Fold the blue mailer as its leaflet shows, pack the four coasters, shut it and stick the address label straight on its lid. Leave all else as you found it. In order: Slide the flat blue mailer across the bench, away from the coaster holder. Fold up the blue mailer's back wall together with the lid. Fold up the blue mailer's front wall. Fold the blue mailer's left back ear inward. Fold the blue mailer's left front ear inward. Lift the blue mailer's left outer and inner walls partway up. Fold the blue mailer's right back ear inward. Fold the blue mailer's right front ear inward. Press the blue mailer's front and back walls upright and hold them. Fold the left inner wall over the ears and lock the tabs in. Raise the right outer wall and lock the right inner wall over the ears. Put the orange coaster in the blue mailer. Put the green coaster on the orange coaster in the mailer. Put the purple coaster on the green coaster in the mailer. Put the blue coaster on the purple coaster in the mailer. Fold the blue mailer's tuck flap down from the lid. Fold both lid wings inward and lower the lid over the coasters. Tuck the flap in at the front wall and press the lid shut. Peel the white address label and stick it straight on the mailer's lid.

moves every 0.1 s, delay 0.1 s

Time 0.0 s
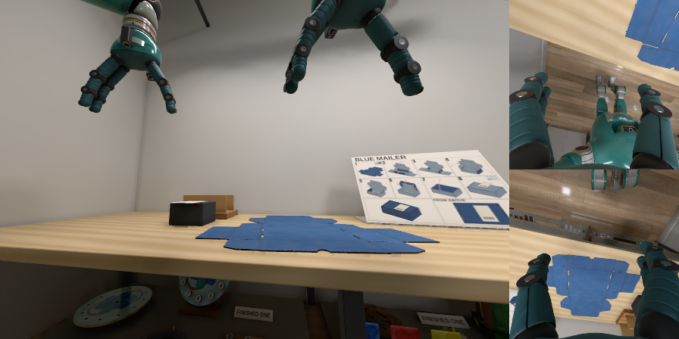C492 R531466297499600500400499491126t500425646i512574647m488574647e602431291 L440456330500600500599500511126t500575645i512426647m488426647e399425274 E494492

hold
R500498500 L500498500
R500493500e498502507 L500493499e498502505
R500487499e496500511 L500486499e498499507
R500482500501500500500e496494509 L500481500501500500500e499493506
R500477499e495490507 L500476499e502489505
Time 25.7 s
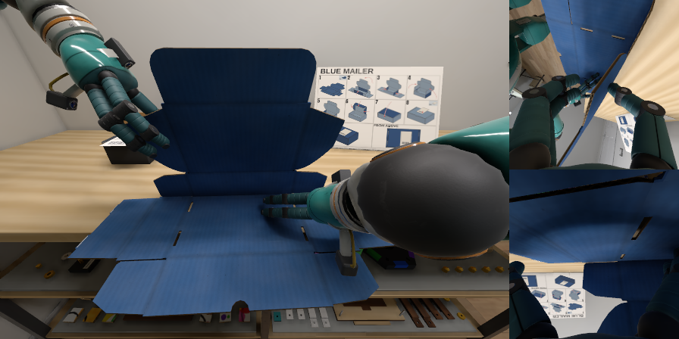C530 R534559316509569572400503509126t500398626i512604627m488602629e599494273 L464526310551585483498521598040t500528645i512471647m488471647e385483265 E500530

Ri500495504 L497520469506517510500t500499500
L498518476505512508500
L499514484503508506500t500501501
Ri500495504 L499508492
Lt500501501
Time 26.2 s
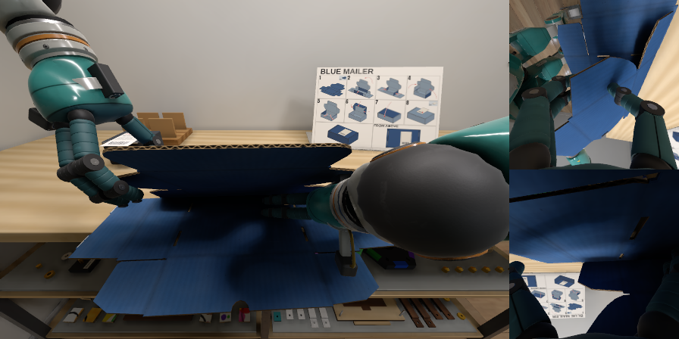C530 R534559316508569572400503508126t500398626i512604627m488602629e600494273 L463534298536592481516514598040t500529645i512471647m488471647e384484263 E500530

Ri500494504 Lt500501500
Lt500501500
hold
Lt500501500
Lt500501500
hold
Lt500501500
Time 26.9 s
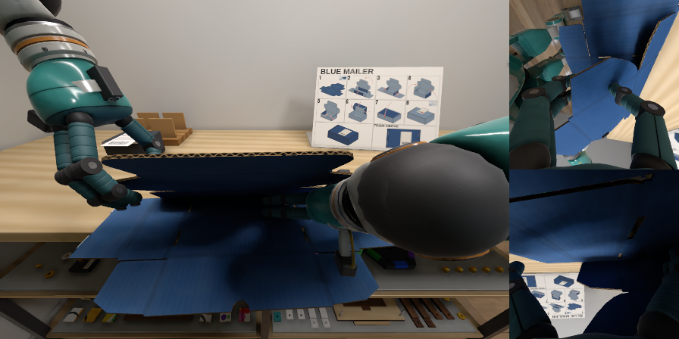C530 R534559315508569572400503508126t500398626i512602629m488602629e600494273 L463534298536591481516514598042t500530646i512471647m488471647e384484263 E500530

hold
hold
Ri500496503
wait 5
L501500503500499499500
L502489518497492495500
L502477535492483490500
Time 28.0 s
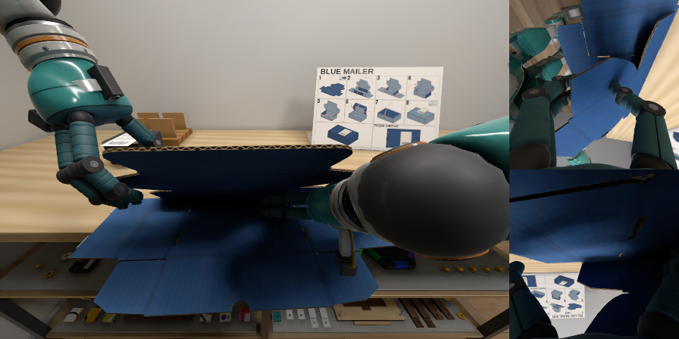C530 R534559316508569572400503508126t500398626i512603628m488602629e600494273 L463530303542589482508516598042t500530645i512471647m488471647e384484264 E500530

L502474547491478486500
L501480550491476485500
L490487549492477486500e504503503
L476494545494479487500
L465498533494480491500t500499500
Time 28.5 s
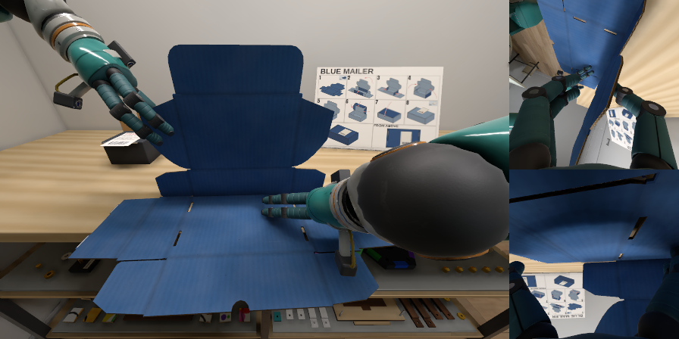C530 R534559315508569572400503508126t500398626i512603628m488602629e600494273 L458522328568573492475533591042t500531646i512471647m488471647e387486266 E500530

R503504500 L462502518492480495500
R503497498493502495500 L471504505489477499500
R502489496485502495500 L484505494486473502500
R501489497480500497500 L494504489485471504500e479487479
R500494499478500499500i500501500 L498505487484471504500e483483482
